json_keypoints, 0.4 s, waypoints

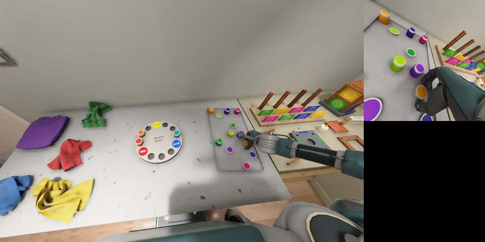R 408 -420 21, 0 0 -100, 86 -50 0, 47, tips 15 16 124, 24 78 125, 6 78 126, -10 40 66, -22 40 59. Base. Camera 126 -14 654, 61 -6 -79, -11 -99 0
{"arm": {"points": [407.7, -419.6, 140.7, 378.8, -403.1, 20.6, 436.8, -436.9, 20.8], "thumb": [15.3, 15.9, 124.4], "index": [23.9, 77.8, 125.0], "middle": [6.2, 78.2, 125.6], "ring": [-9.8, 40.2, 65.8], "little": [-21.5, 39.5, 59.1]}, "base": [0.0, 0.0, 0.000]}

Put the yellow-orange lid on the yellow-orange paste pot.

{"arm": {"points": [407.7, -419.4, 138.5, 386.4, -407.2, 18.4, 429.5, -432.3, 18.5], "thumb": [15.4, 25.6, 123.4], "index": [22.9, 73.0, 125.2], "middle": [6.2, 72.1, 124.7], "ring": [-9.9, 40.0, 65.2], "little": [-21.2, 39.5, 58.4]}, "base": [-0.1, 0.0, 0.000]}
